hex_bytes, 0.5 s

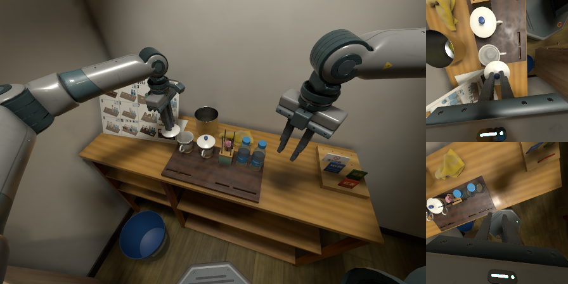R 214 378 303, 0 100 0, 68 0 -73, 30. L -180 477 520, 0 100 0, -29 0 -96, 16. Base. Camera 655, 0 74 67, 100 0 0

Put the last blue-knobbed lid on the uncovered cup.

80A807803800800800C499A8761925800800800E85800800800
